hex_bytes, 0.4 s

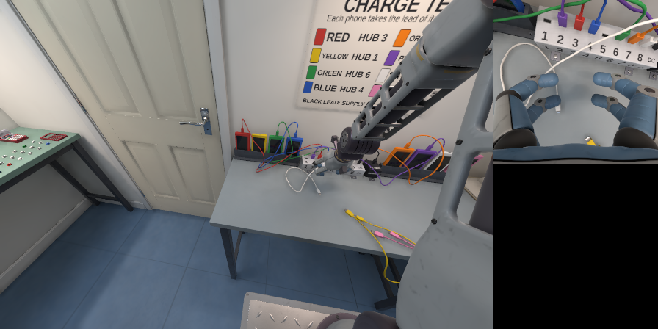R 342 483 497, 12 89 45, 99 -14 1, 46, tips 18 -31 131, 18 31 131, -18 31 131, -18 -31 131. Base. Head 9 42. Camera 1415, 0 67 74, 100 0 0

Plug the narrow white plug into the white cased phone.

6776948C394F3CC7DAA2D800800800800800800800800800800800800800800800800800
